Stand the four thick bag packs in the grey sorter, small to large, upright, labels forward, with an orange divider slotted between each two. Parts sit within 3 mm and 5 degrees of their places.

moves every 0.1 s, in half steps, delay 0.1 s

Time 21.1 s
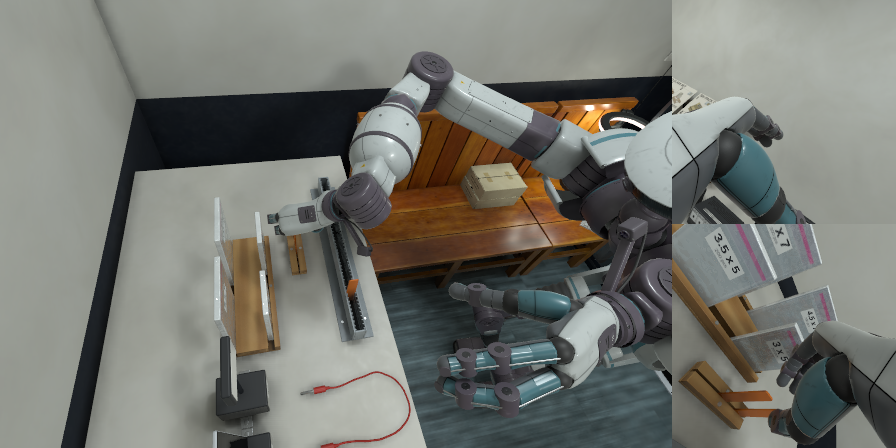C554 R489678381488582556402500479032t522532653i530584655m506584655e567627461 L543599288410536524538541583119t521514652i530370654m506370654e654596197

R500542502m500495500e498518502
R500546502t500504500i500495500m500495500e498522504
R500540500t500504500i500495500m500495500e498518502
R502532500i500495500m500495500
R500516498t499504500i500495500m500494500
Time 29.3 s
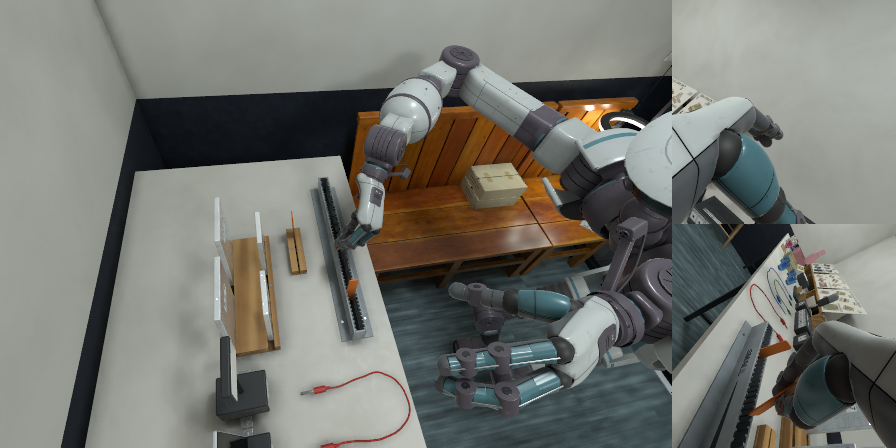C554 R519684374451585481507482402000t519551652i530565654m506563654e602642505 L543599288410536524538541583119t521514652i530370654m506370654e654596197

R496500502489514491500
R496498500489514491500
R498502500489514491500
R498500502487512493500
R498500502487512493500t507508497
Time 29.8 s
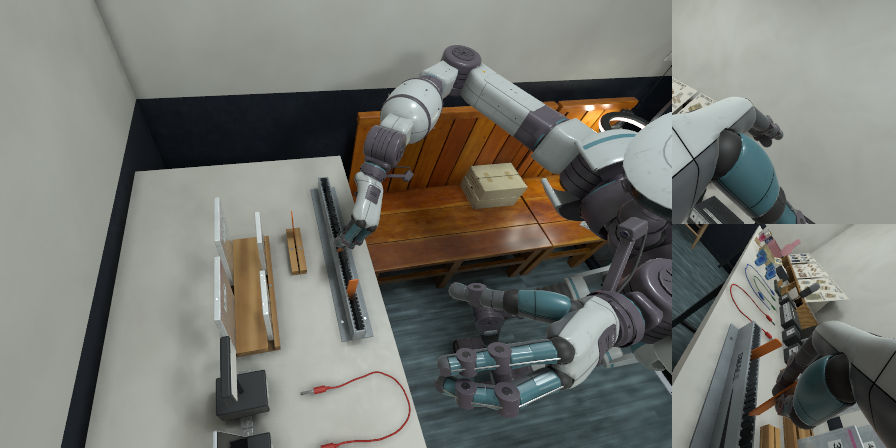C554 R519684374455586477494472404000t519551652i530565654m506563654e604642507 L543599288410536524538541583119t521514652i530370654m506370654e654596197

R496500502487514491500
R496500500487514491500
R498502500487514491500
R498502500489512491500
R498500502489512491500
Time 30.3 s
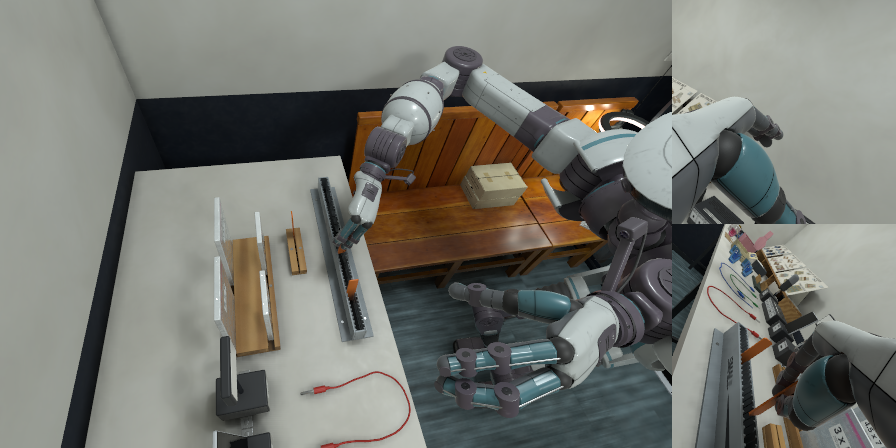C554 R518684375459587473481463409000t520551651i530565654m506562653e606643508 L543599288410536524538541583119t521514652i530370654m506370654e654596197

R496500502489512493500
R498502502489512493500e506496503
R498502502491510495500
Rt508509498i499490496
hold
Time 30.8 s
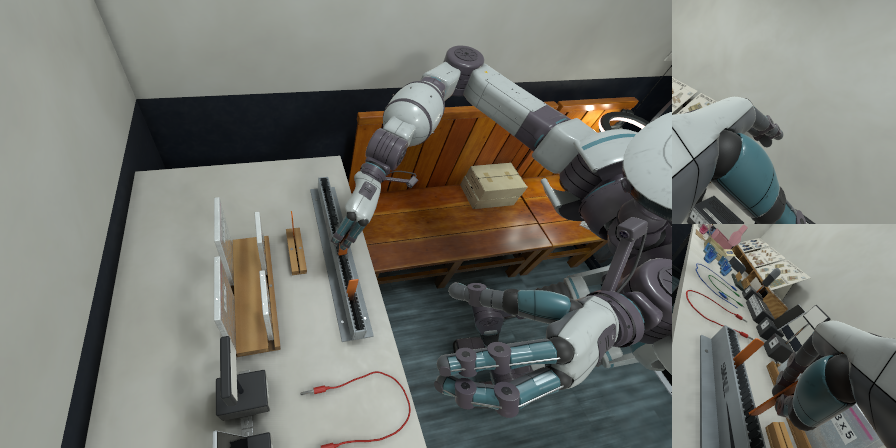C554 R518684375462587469471457415000t520551651i530565654m506562653e607643509 L543599288410536524538541583119t521514652i530370654m506370654e654596197

hold
R500500498506500501500
R500500500510502503500
R502500498511504505500
R502500500511506505500
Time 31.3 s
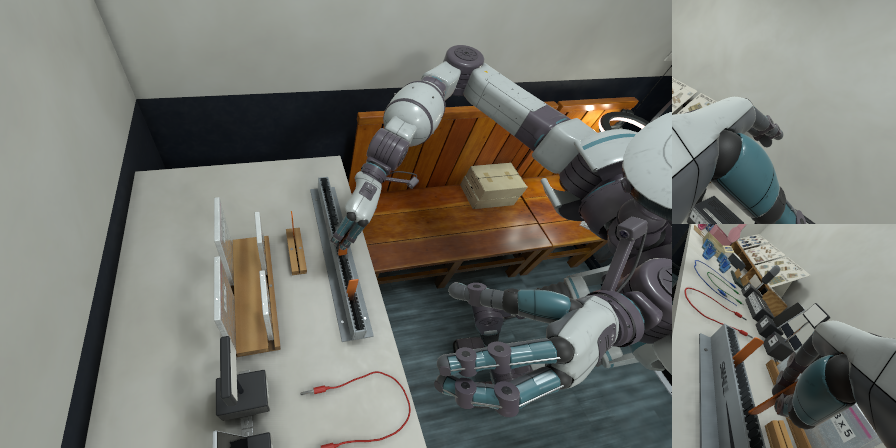C554 R517684375460588473470460413000t520551652i530565654m506562653e606642508 L543599288410536524538541583119t521514652i530370654m506370654e654596197

hold
hold
hold
R500502500502500500500
R500504500504498502500
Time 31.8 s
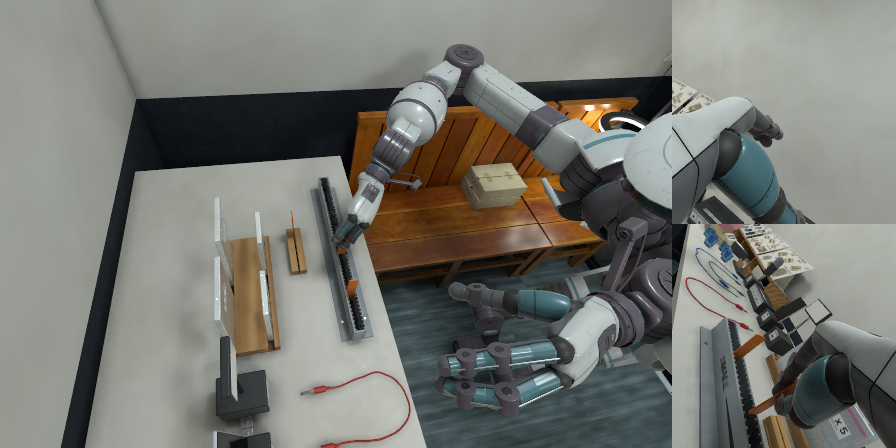C554 R518685375458588478469463412000t520551652i530565654m506562653e606642508 L543599288410536524538541583119t521514652i530370654m506370654e654596197

R500508500
R500514500
R500518502
R500518502
R500510500
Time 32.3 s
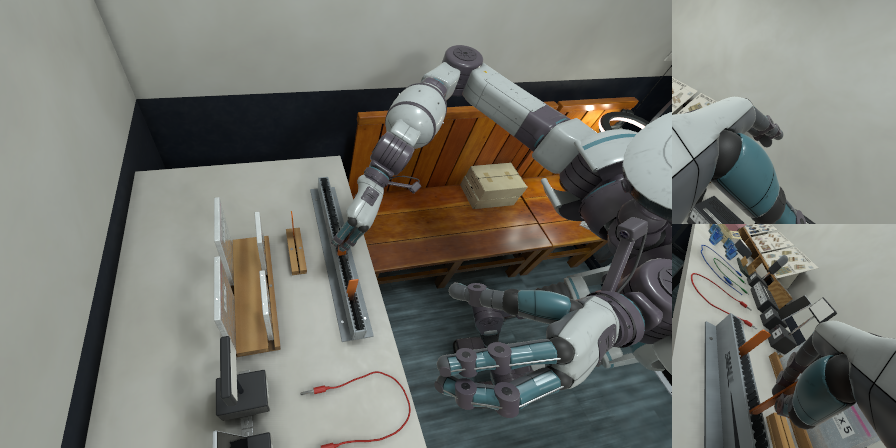C554 R518688375458588478470464412000t520551652i530565654m506562653e606643508 L543599288410536524538541583119t521514652i530370654m506370654e654596197

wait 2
R500500500
hold
R500504500
R500512500
R500518500
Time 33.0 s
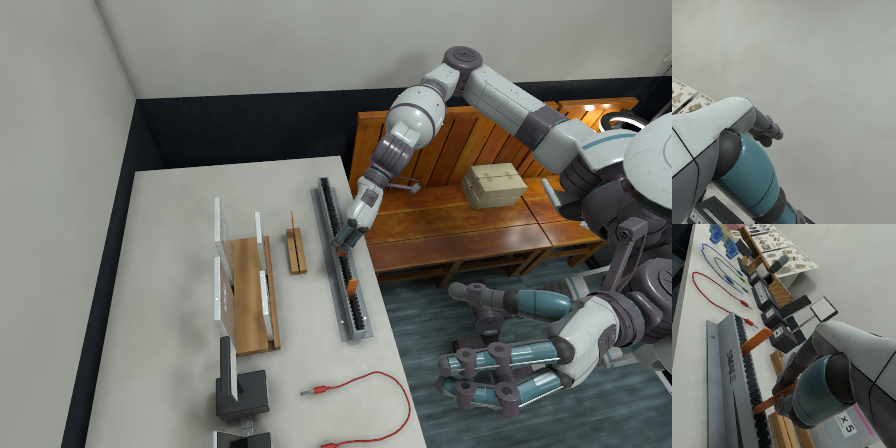C554 R518689375458588478470464412000t520551652i530565654m506562653e605644508 L543599288410536524538541583119t521514652i530370654m506370654e654596197

R500520500
R500514500
hold
hold
hold
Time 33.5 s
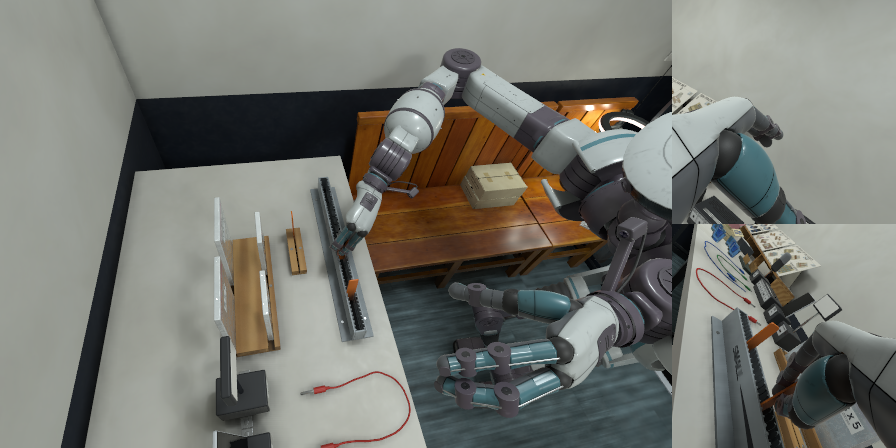C554 R518692375458588478470464412000t520551652i530565654m506562653e605645508 L543599288410536524538541583119t521514652i530370654m506370654e654596197

R500498500t504504499i499495498m500499500
R500496500t501500500i500499500m500499500
Rt500499500i500501500m500501500
hold
Rt501499500i500501500m500502500
Rt501499500i500501500m500502500
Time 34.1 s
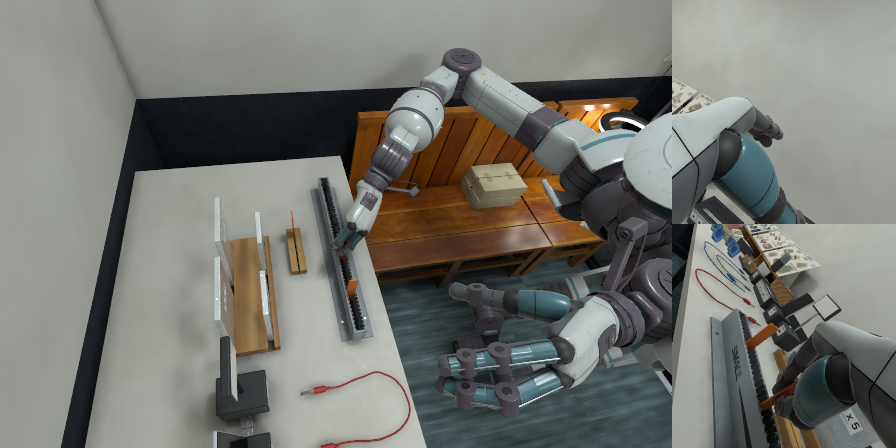C554 R518692375458588478470464412000t520549652i531567655m506563654e605645508 L543599288410536524538541583119t521514652i530370654m506370654e654596197

Rt501495500i500505500m500505500
Rt501488500i500511499m500512500
Rt501485501i499513500m500515501
Rt501486501i499512500m500515501
Ri499508501m500510501
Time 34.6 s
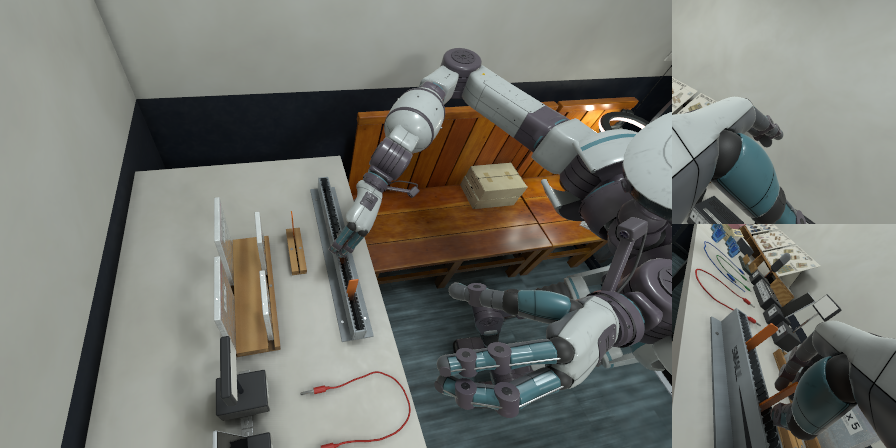C554 R518692375458588478470464412025t521535653i530580654m506579654e605645508 L543599288410536524538541583119t521514652i530370654m506370654e654596197

Rt500497500i500504500
hold
R500486500e502488502
R500466500e500480498
R498436500502502502500e500468498
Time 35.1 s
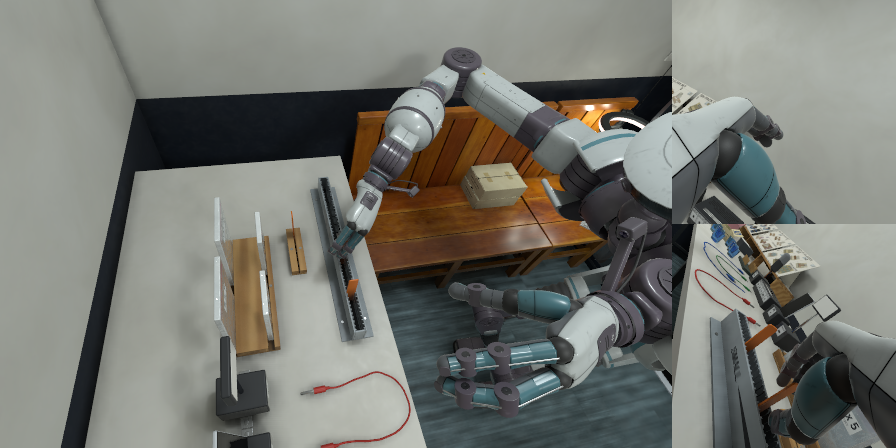C554 R518689375457588478470464412032t521531653i530584654m506584655e605643508 L543599288410536524538541583119t521514652i530370654m506370654e654596197

R498414500
R490416503506510499500
R477452510510524497500
R465486514514534497500
R461502516516536496500
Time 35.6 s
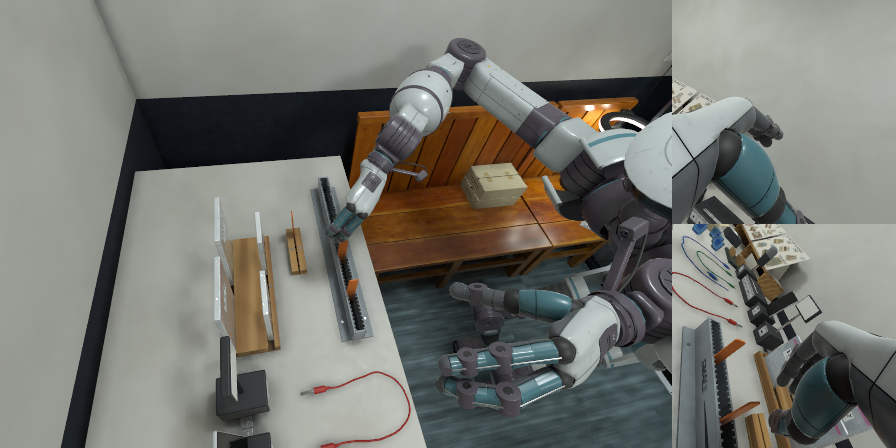C554 R514674377456589490458470414032t521532653i530584654m506584655e603636505 L543599288410536524538541583119t521514652i530370654m506370654e654596197

R461504516516536496500e465478472
R462502518516538496500
R462502518516538498500
R462502518516538498500
R461504516516538498500
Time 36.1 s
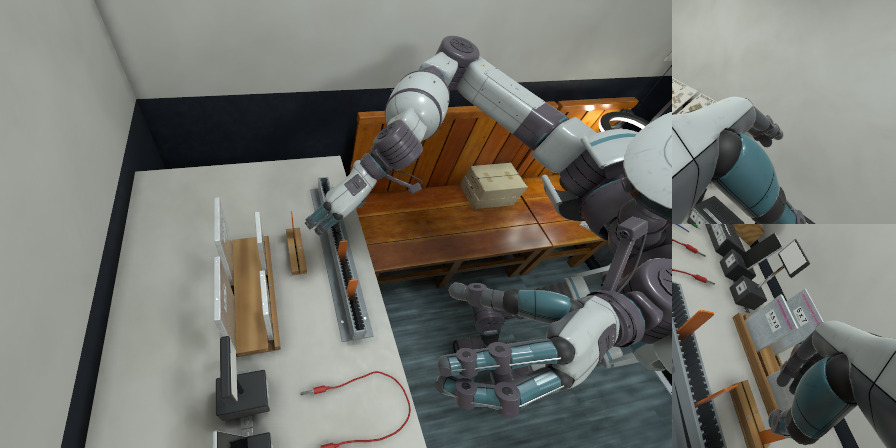C554 R504675383460591514432482429032t521532653i530584654m506584655e594632497 L543599288410536524538541583119t521514652i530370654m506370654e654596197

R461504516518538496500
R461504516518536496500e452474449
R460504516518536496500e454474447
R460504516516536498500e456474444
R460504518518538498500e453482441
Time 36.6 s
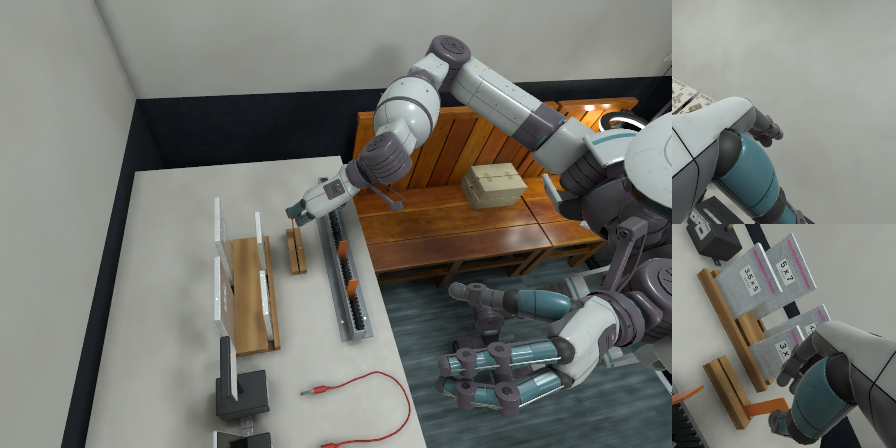C554 R495676388472589537413492452032t521532653i530584654m506584655e583627485 L543599288410536524538541583119t521514652i530370654m506370654e654596197

R460504518518536496500e455482438
R461506516516534496500e457486438
R467504514514530497500
R477504510512524499500
R487504507508514499500
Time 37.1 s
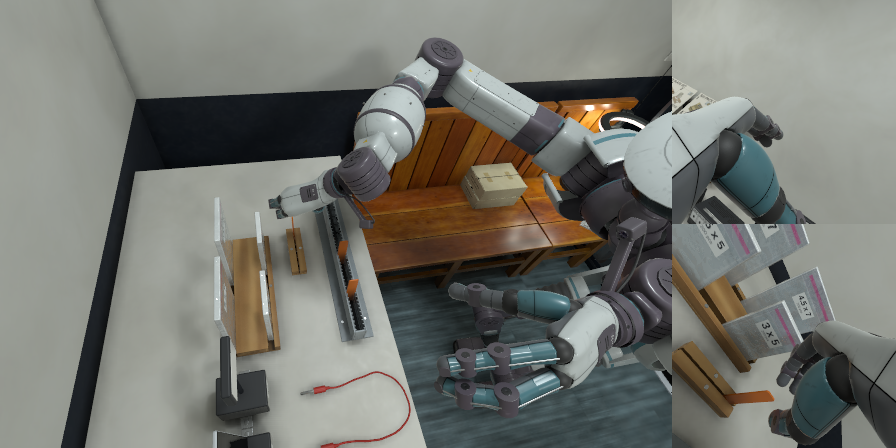C554 R487677392487584552403499477032t521532653i530584654m506584655e574623472 L543599288410536524538541583119t521514652i530370654m506370654e654596197

hold
hold
R500500500
hold
hold
hold
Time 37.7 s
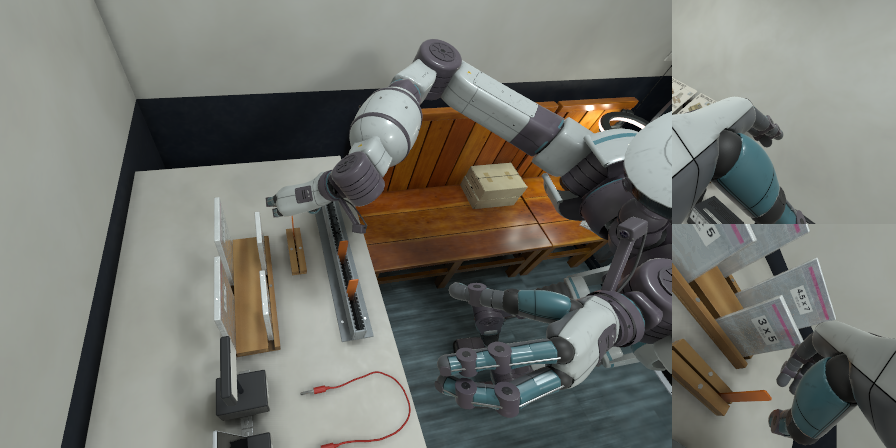C554 R486677393488583554402499479032t521532653i530584654m506584655e573623471 L543599288410536524538541583119t521514652i530370654m506370654e654596197

R500516500t500503500i500497500m500496499
R500532500498500500500t500505500i500496500m500494499
R500546500i500496500m500495500
R500546500t500504500i500496500m500496500e498514502
R500542500t500503500i500496500m500496500
R500532500t500503500i500496500m500495500
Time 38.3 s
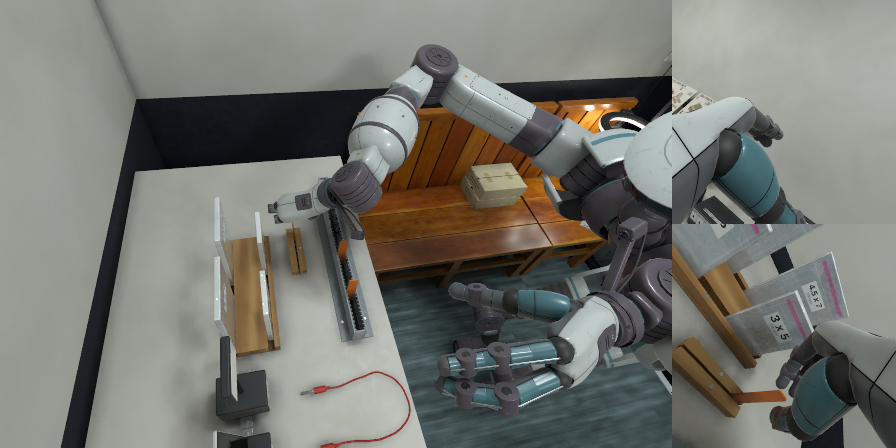C554 R486686393488584553402499479022t521537653i530579654m506578654e572627471 L543599288410536524538541583119t521514652i530370654m506370654e654596197

R500518500t500503500i500495500m500496500
Rt500503500i500495500m500496500
Rt500504500i500495500m500495500
Ri500495500
Rt500504500i500495500m500495500
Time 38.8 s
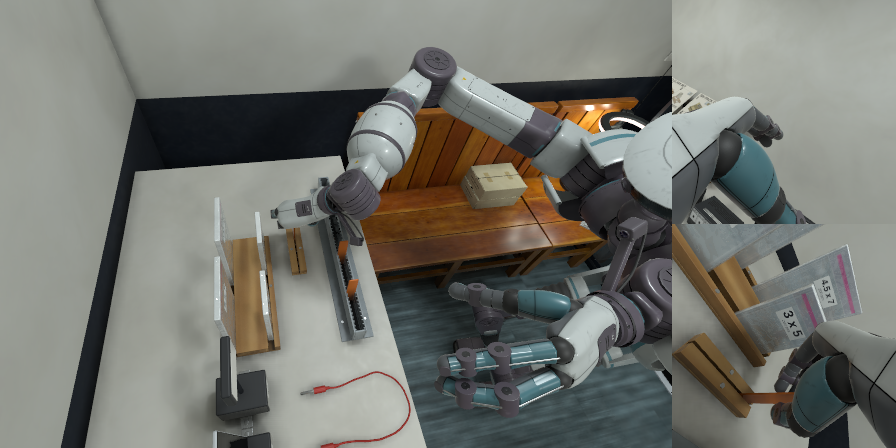C554 R486689393488584553402499479010t522541653i530572655m506571654e572629471 L543599288410536524538541583119t521514652i530370654m506370654e654596197

Rt500504500i500495500m500495500
Rt500504500i500495500m500495500
Rt500504500i500496500
Rt500501499i500498499m500500499
Rt500507498i500496498m500498499
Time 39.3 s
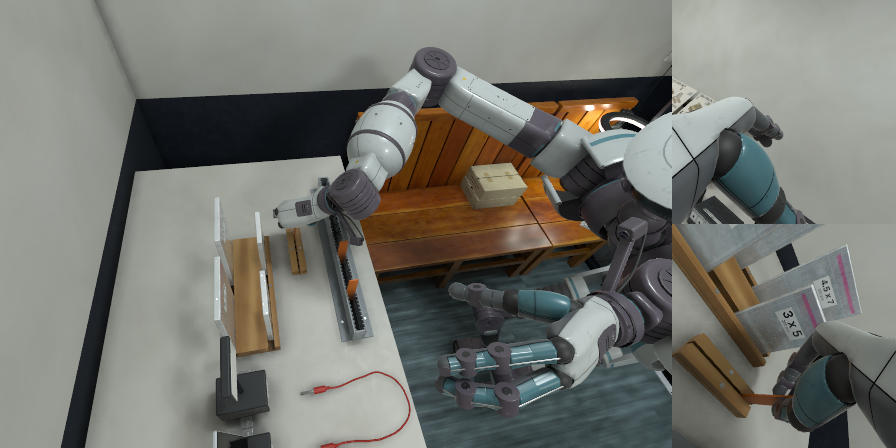C554 R486689393488584553402499479001t522545653i530566655m506566655e572628471 L543599288410536524538541583119t521514652i530370654m506370654e654596197

Rt501512496i500493497m500497498
R500488500t501513496i500492497m500496498
R500466500t501513496i499491497m500495498
R500438500500498500500
R504416502500494500500e513462507
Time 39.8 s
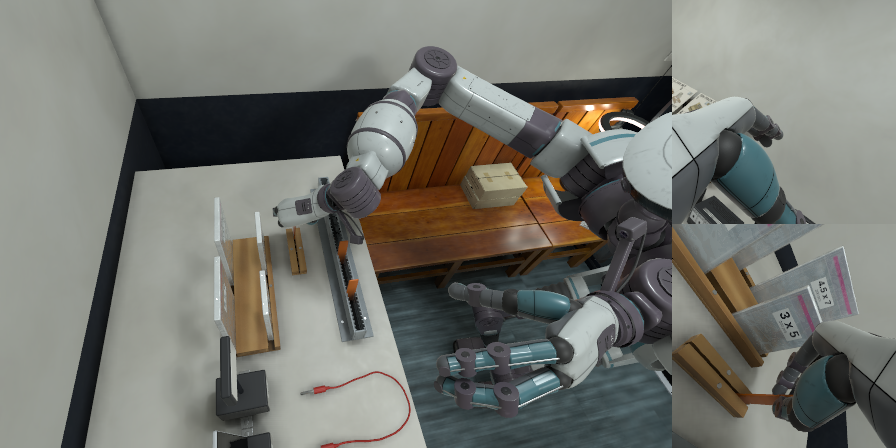C554 R486685393488584553402499479000t522547653i530566654m506565654e573626471 L543599288410536524538541583119t521514652i530370654m506370654e654596197

R511424505500486500500e522464522
R519452508500474500500e532480541
R526488513500466500500e540504558
R526502515498462500500e545514564
R526506515498460500500e549514565
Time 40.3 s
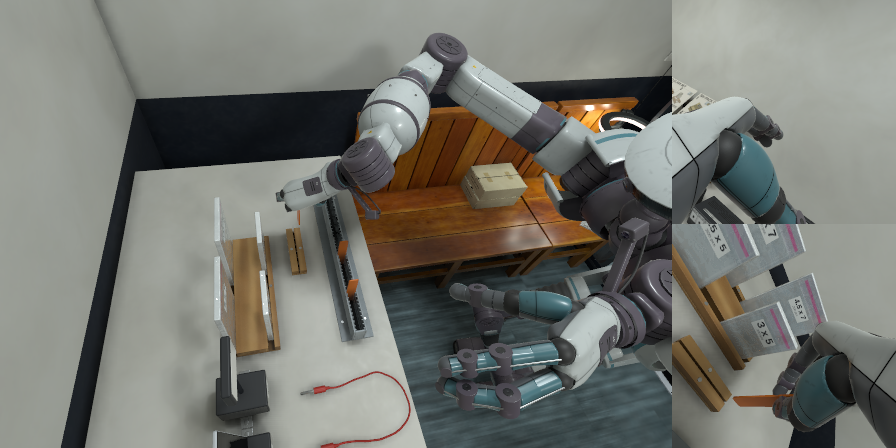C554 R490672394477583550408499461000t521547653i529565654m506565654e580623481 L543599288410536524538541583119t521514652i530370654m506370654e654596197

R528504515498460500500
R528500513498460500500
R528504515498460498500
R526502515498460498500
R526504515498460498500
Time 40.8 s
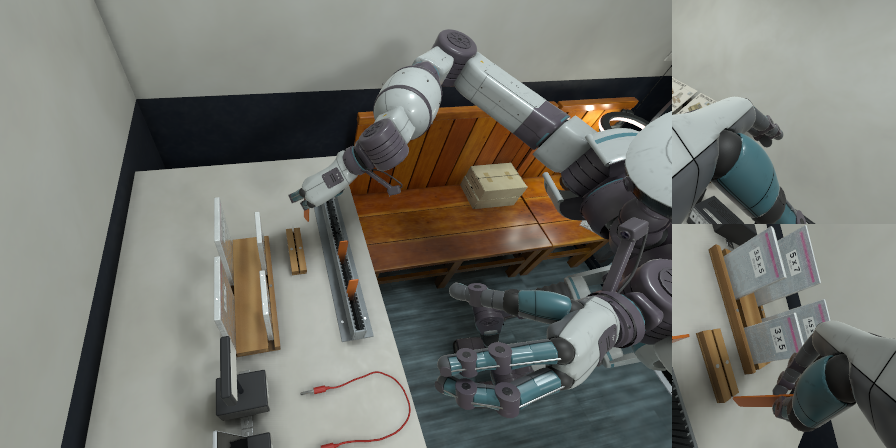C554 R496672397461583539427498432000t521547653i529565654m506565654e592627495 L543599288410536524538541583119t521514652i530370654m506370654e654596197

R526504515500460500500
R526504517500458500500e551510543 Le500498502
R526504515498458498500
R526502517498460498500
R526504515498460498500
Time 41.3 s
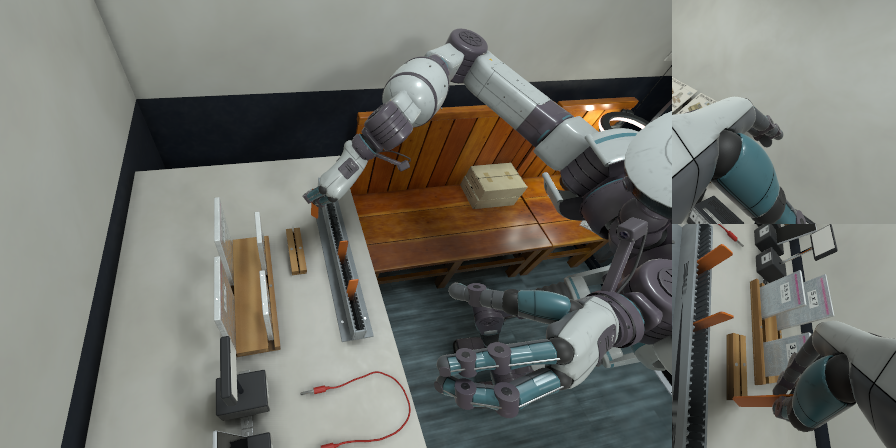C554 R502673401450583524454498411000t521547653i529565654m506565654e604630506 L543599288410536524538541583119t521514652i530370654m506370654e654595197

R524504516498460498500
R524504516498460498500
R524502516498460498500
R524502516498460498500e526512519
R522502518498460500500e522510514
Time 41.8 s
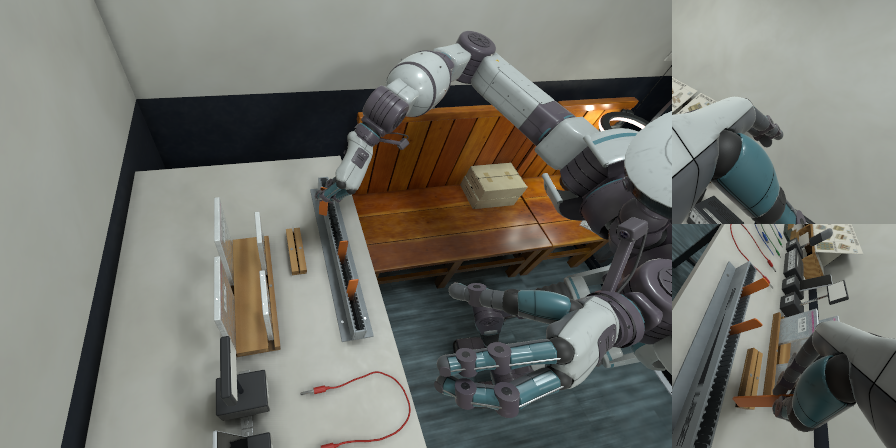C554 R508673404445583505487497401000t521547653i529565654m506565654e613634512 L543599288410536524538541583119t521514652i530370654m506370654e654595197

R522502516500460500500
R522504516500462498500
R517502512498466498500
R513502509498474498500
R508502503500484498500
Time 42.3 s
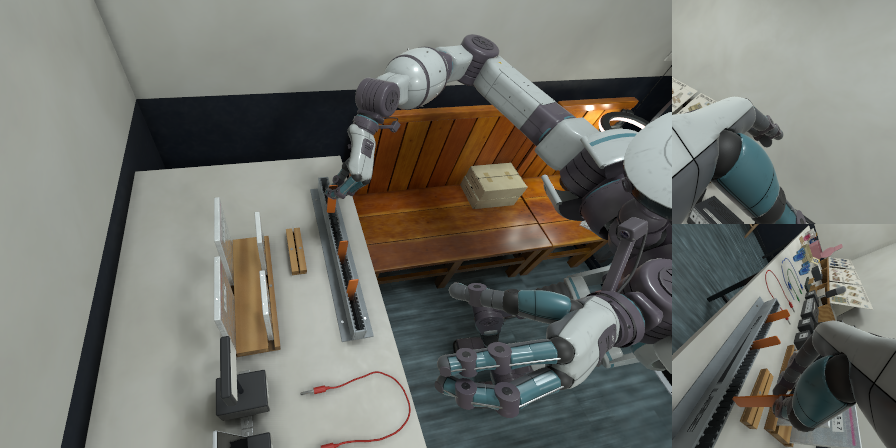C554 R513673407445583487518497402000t521547653i529565654m506565654e616638514 L543599288410536524538541583119t521514652i530370654m506370654e654596197

hold
R500500500
R500500500500500500500
hold
R500502500
R500510498500498502500
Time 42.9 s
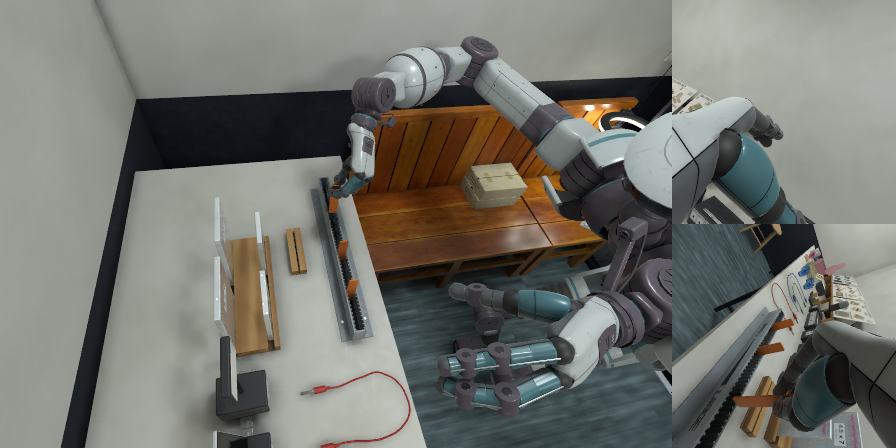C554 R513673407446583485522497403000t521547653i529565654m506565654e616638514 L543599288410536524538541583119t521514652i530370654m506370654e654596197

R502518496502496502500
R502520498
R500518500
R500516500
R500514500
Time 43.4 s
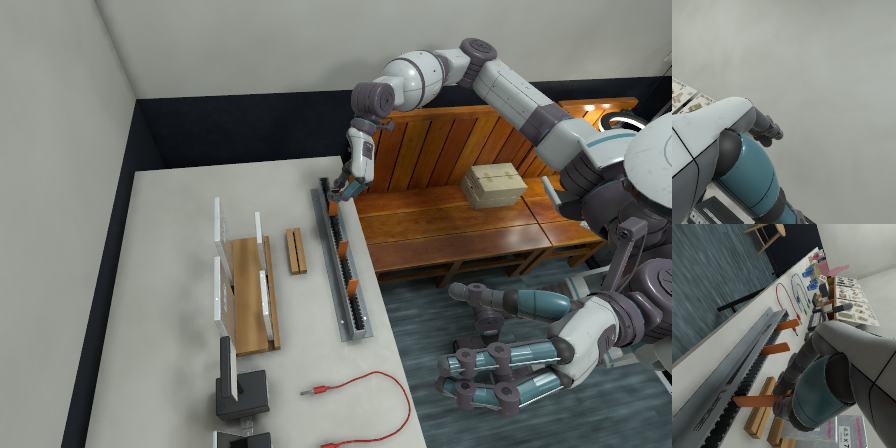C554 R514677407446583485524498403000t521547653i529565654m506565654e616640514 L543599288410536524538541583119t521514652i530370654m506370654e654596197

R500508500
hold
hold
R502522500498500502500e506500503
R502542500
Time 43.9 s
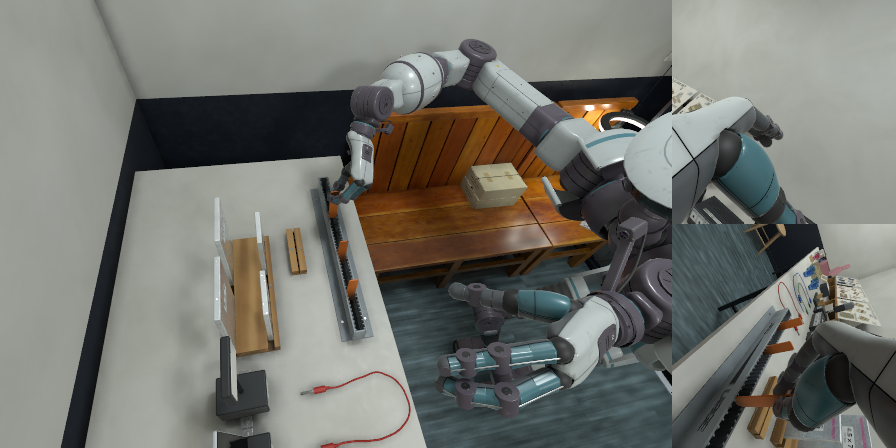C554 R513679407446583485524498403000t521547653i529565654m506565654e616640514 L543599288410536524538541583119t521514652i530370654m506370654e654596197

R502552500
R502542500
R500526500500500502500
hold
hold
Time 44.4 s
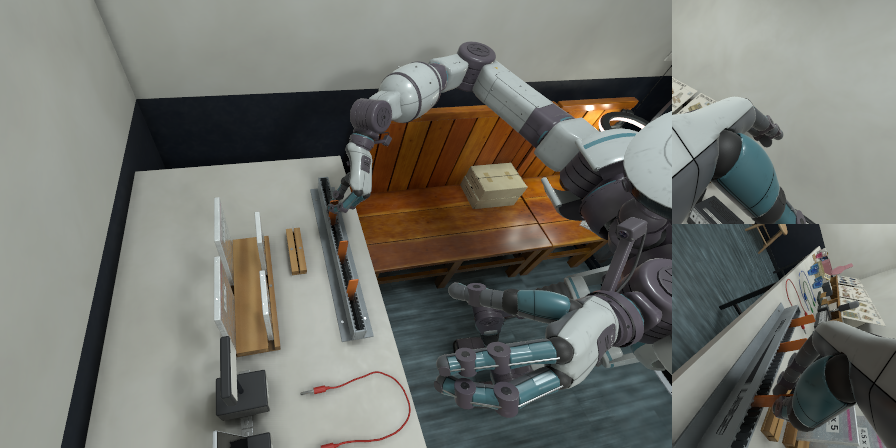C554 R514689407444582484524498403000t521547653i529565654m506565654e617642515 L543599288410536524538541583119t521514652i530370654m506370654e654596197

hold
hold
R500502500t500506498i500496498m500497498
R500504500t501500500i500499500m500499500
Rt500499500i500501500m500501500
Ri500501500
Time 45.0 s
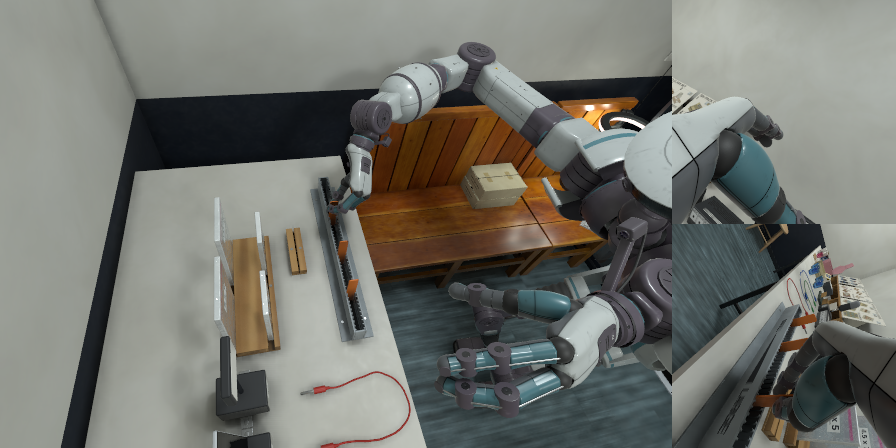C554 R514689406444582484524498403000t521545653i529566655m505566655e617643515 L543599288410536524538541583119t521514652i530370654m506370654e654596197

Rt500499500i500501500m500502500
Ri500501500m500502500
Rt500495500i500505500m500505500
Rt500492500i500510500m500510500
Rt500489500i500513500m500513500
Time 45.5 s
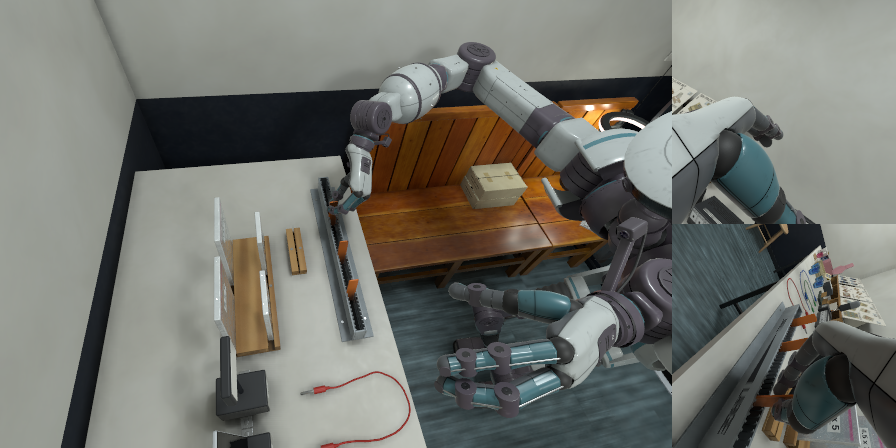C554 R514689406444582484524498403010t521541653i529571655m505571655e617643515 L543599288410536524538541583119t521514652i530370654m506370654e654595197

Rt500488500i500513500m500513500
Rt500493500
Rt500497500
R500496500t500501500i501500500m501500500
R500478500t500498500i500503500m500503500
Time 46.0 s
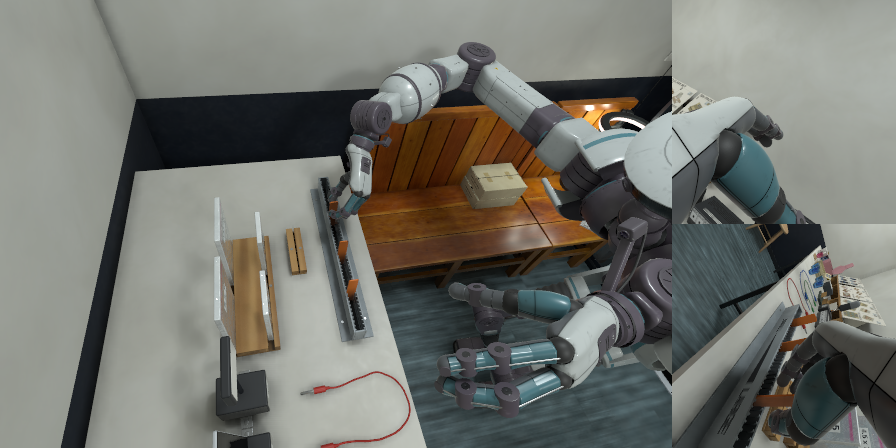C554 R514689406444582484524498403033t521531653i530584655m506584655e617643515 L543599288410536524538541583119t521514652i530370654m506370654e654596197

R500452500m500503500
R500420500e498476498
R500400498i500501500e493468495
R495396494498504496500e489462491
R487410491495510490500
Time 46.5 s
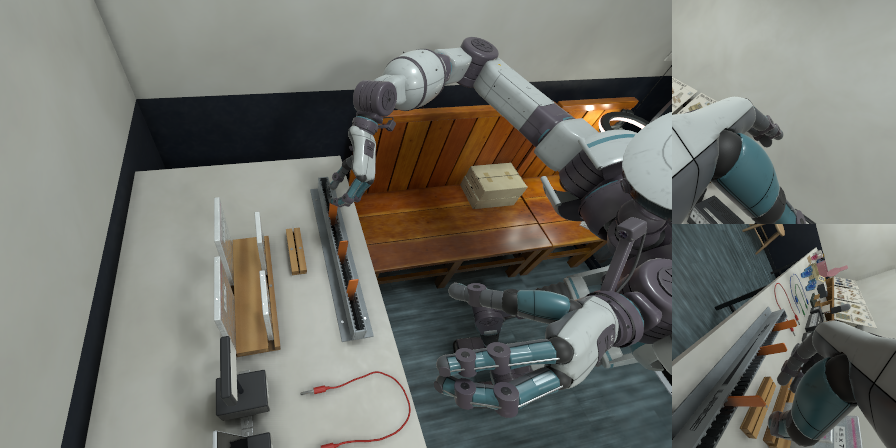C554 R514670406445582484523497403037t521529653i530587655m506587655e616637514 L543599288410536524538541583119t521514652i530370654m506370654e654596197

R474446487490518485500
R466482480488524479500
R461500478486528477500
R461502476486530477500
R463500478486530477500
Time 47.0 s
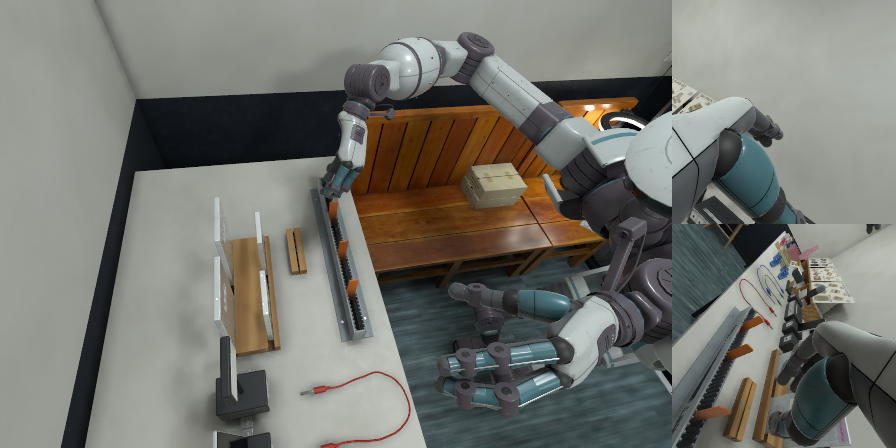C554 R506663402457589485502485401038t521529653i530587655m506587655e609633509 L543599288410536524538541583119t521514652i530370654m506370654e654595197

R463498478486530477500e472486479 Le500500502
R463500478486528477500e474482479
R461500478486528477500
R461500478486530477500
R461500478486530477500
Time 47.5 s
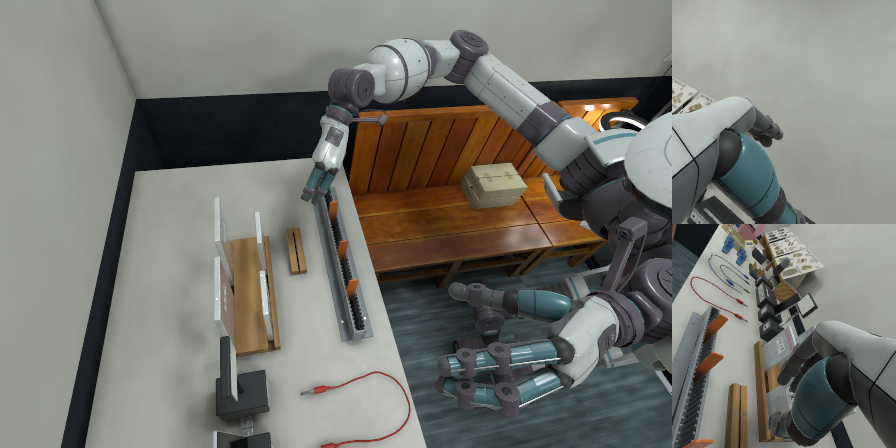C554 R498663396473595483473475407038t521529653i530587655m506587655e601630503 L543599288410536524538541583119t521514652i530370654m506370654e654595197

R463502478484530478500
R464502480486528477500
R462502480486530479500
R461500478486530479500e477480476
R463502478486530477500
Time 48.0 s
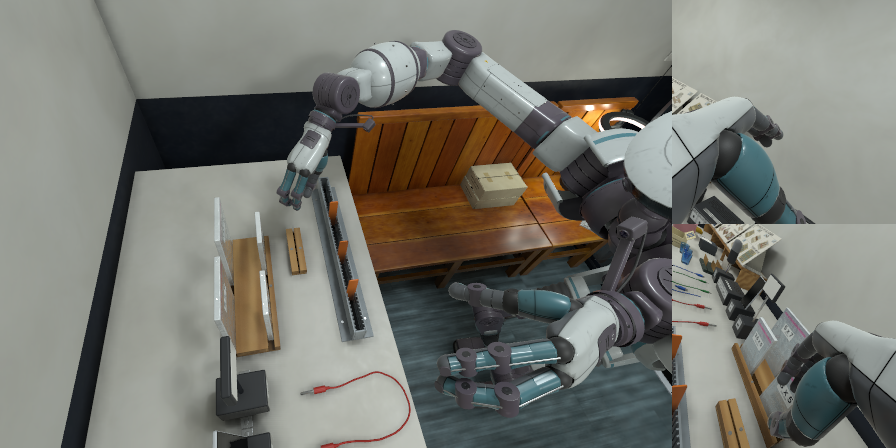C554 R489664390487596475446472421038t521529653i530587655m506587655e594627497 L543599288410536524538541583119t521514652i530370654m506370654e654595197

R464500480486528477500
R464500480486528477500
R464502480486530477500
R464504480486530477500
R464502480486530479500
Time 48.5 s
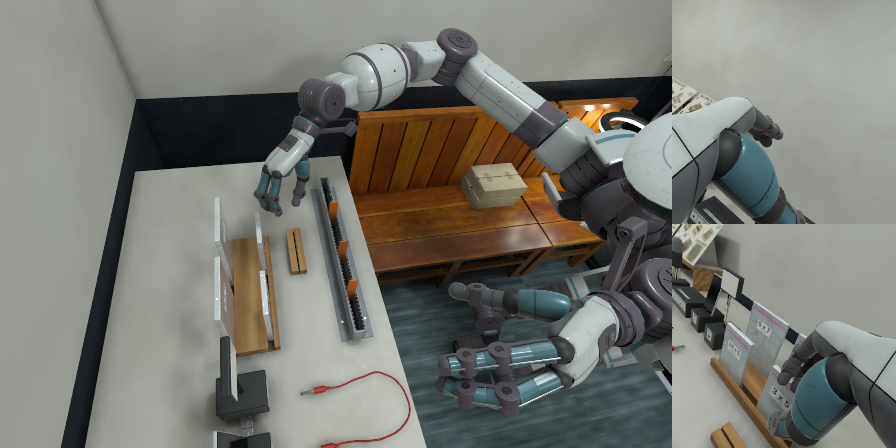C554 R480664384500594465423478440038t521529653i530587655m506587655e588624491 L543599288410536524538541583119t521514652i530370654m506370654e654596197

R464502480486530479500e479478472
R464502480486530477500
R464502480486530477500
R464504480486528477500
R466504482486528479500
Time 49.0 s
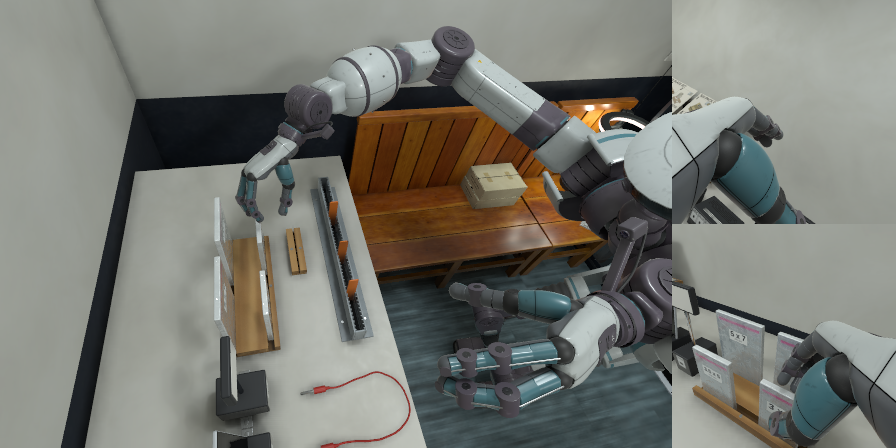C554 R472664378508587452407489464038t521529653i530587655m506587655e583621483 L543599288410536524538541583119t521514652i530370654m506370654e654596197

R468504483488526479500
R476502486490522485500
R483500490493516489500e492482483
Re497488492
hold
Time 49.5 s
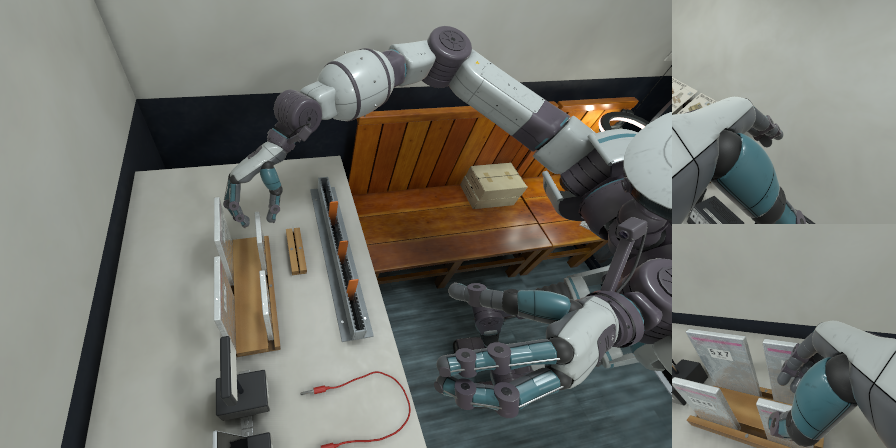C554 R466664375511582443402499480038t521529653i530587655m506587655e579618478 L543599288410536524538541583119t521514652i530370654m506370654e654595197

hold
hold
R498500500
R498508500t500503500i500496500m500496500
R500526502t500505500i500495500m500495500
R500542504i500495500m500495500
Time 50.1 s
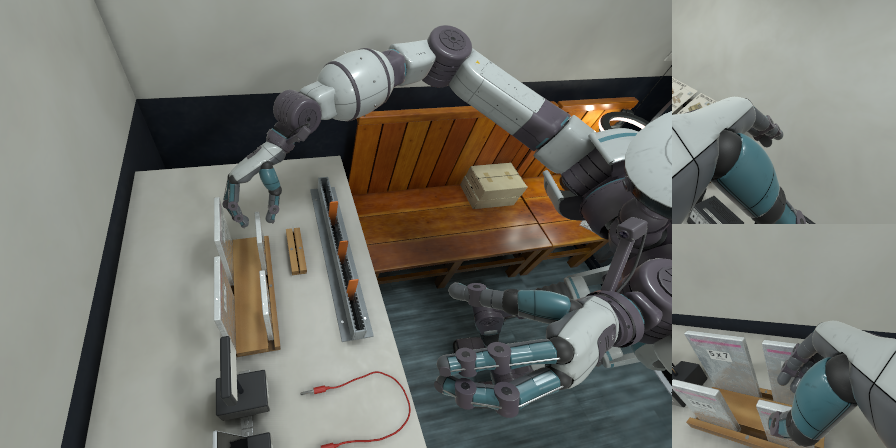C554 R466665375511582444402499480035t521530653i530585655m506585655e579619478 L543599288410536524538541583119t521514652i530370654m506370654e654595197

R498550504t500504500i500495500m500495500
R498548502502500500500t500503500i500495500m500495500e496512498
R500542500t500503500i500495500m500495500
R502526498t500503500i500495500m500495500
R502514500t500504500i500495500m500495500
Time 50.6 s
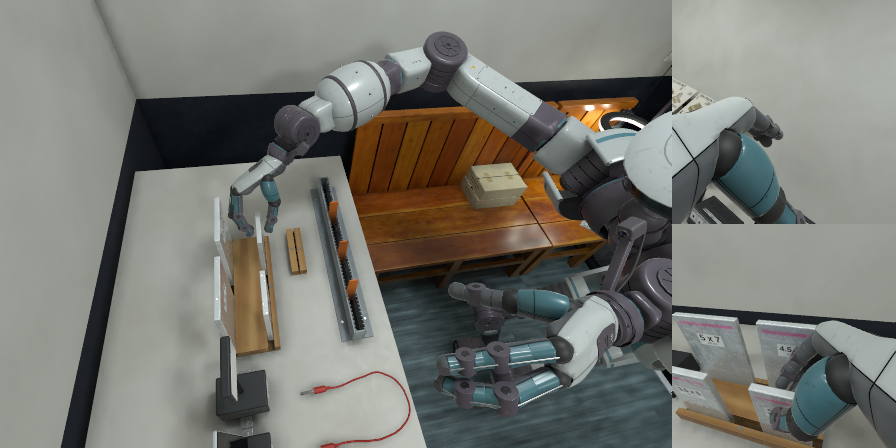C554 R466677376511582444402499480021t521536653i530577655m506577655e578623479 L543599288410536524538541583119t521514652i530370654m506370654e654595197

Rt500504500i500495500m500495500
Rt500504500i500494500m500494500
Rt500504500i500494500m500494500
Rt500501500i500494500m500494500
Rt500503499i500498499m500499499
